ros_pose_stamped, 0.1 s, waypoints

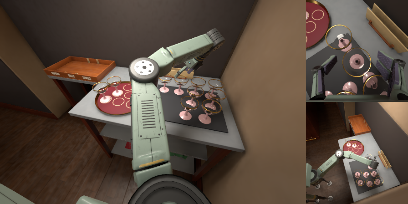R 885 64 153, 26 43 -86, 86 -51 0, 102. Camera 234 27 508, 68 24 -69, 33 -94 0
pose: {position: {x: 0.8852, y: 0.0639, z: 0.1534}, orientation: {x: -0.839, y: -0.477, z: -0.227, w: 0.129}}
gripper: {position: 0.1022}

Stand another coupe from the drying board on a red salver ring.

pose: {position: {x: 0.8852, y: 0.0638, z: 0.1435}, orientation: {x: -0.840, y: -0.476, z: -0.227, w: 0.129}}
